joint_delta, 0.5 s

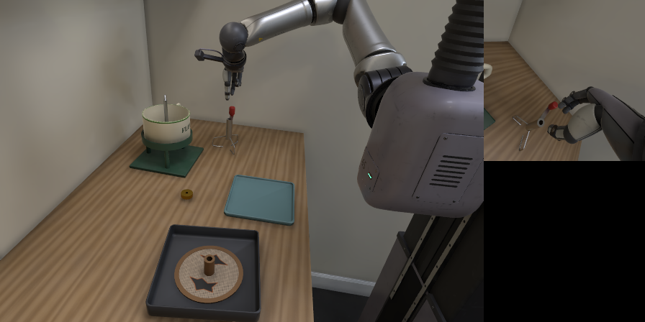R joints 164 56 8 111 84 87 -57, 423 -403 1052, 4 0 -100, -3 -100 0, 32, tips 13 17 104, 19 61 105, 5 62 105, -8 34 55. Torso joints 797. Base. Camera 329 475 1359, 4 -85 -52, -99 -9 7

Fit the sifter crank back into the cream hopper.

R450518477498464463512501t500500500i500499500m500500500r500500500 B500500500
